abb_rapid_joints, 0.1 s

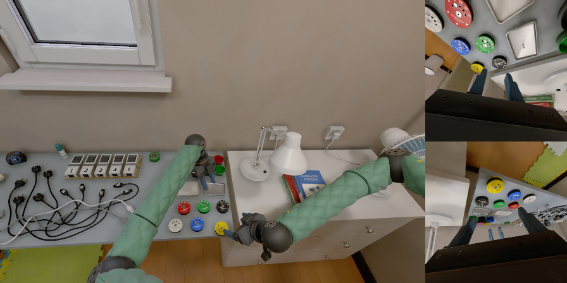R joints 63 13 -112 119 12 -76 87, 485 209 951, 52 38 -76, -59 81 0, 93. L joints 26 40 -33 95 73 -104 -101, 676 298 935, -34 -31 -89, 71 -70 -3, 39. Torso joints 917. Camera 166 377 1719, 70 -10 -70, -8 -99 7
T_ROB_R: MoveAbsJ [63.0,13.0,-111.5,119.1,12.1,-75.8,86.6], vmax, fine, tool0;
T_ROB_R: g_MoveTo 92.8;
T_ROB_L: MoveAbsJ [25.9,39.8,-32.9,95.2,72.5,-104.3,-101.1], vmax, fine, tool0;
T_ROB_L: g_MoveTo 39.0;
Set_torso [917.4];

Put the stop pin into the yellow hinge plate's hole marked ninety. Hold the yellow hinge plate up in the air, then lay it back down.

T_ROB_R: MoveAbsJ [61.1,11.1,-112.2,112.2,10.8,-71.2,86.2], vmax, fine, tool0;
T_ROB_L: MoveAbsJ [30.9,36.6,-38.8,88.0,71.4,-101.9,-107.7], vmax, fine, tool0;
T_ROB_L: g_MoveTo 33.0;
